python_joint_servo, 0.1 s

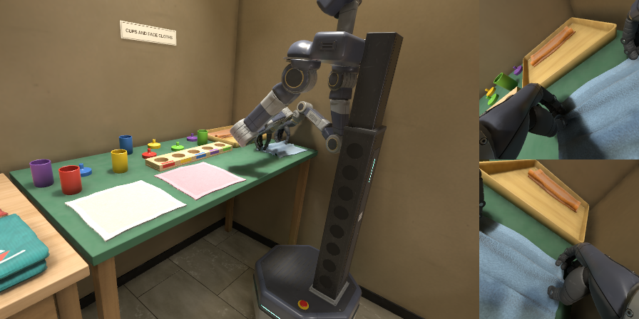R joints 27 -7 -6 118 14 -80 -19, 387 -263 19, -5 5 -100, 100 0 -5, 43, tips 15 18 125, 21 76 125, 4 76 125, -13 75 122, -27 78 110. L joints 8 40 -90 100 2 -92 86, 385 -65 18, 2 -5 -100, -100 0 -2, 4, tips 16 -36 125, 21 -54 126, 4 -56 126, -13 -48 122, -28 -50 109. Torso joints 577. Base. Camera -379 1089 417, 59 -74 -33, -77 -64 7
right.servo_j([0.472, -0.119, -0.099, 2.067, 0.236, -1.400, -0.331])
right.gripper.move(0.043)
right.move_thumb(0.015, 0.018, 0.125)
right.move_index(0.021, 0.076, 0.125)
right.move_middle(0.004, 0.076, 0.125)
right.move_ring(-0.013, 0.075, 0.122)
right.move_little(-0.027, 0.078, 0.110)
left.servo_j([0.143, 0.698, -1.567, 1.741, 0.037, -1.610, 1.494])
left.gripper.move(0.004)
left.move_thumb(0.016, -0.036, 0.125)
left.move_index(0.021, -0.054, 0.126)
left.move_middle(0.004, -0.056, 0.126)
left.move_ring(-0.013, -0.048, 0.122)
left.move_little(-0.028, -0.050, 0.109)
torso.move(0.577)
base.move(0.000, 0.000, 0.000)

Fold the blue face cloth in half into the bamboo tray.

right.servo_j([0.475, -0.132, -0.093, 2.071, 0.241, -1.400, -0.341])
right.gripper.move(0.033)
right.move_thumb(0.015, 0.023, 0.124)
right.move_index(0.021, 0.072, 0.125)
right.move_middle(0.004, 0.072, 0.125)
right.move_ring(-0.013, 0.069, 0.122)
right.move_little(-0.027, 0.075, 0.110)
left.servo_j([0.143, 0.697, -1.569, 1.740, 0.036, -1.609, 1.495])
left.gripper.move(0.001)
left.move_thumb(0.015, -0.038, 0.124)
left.move_index(0.021, -0.052, 0.125)
left.move_middle(0.004, -0.054, 0.125)
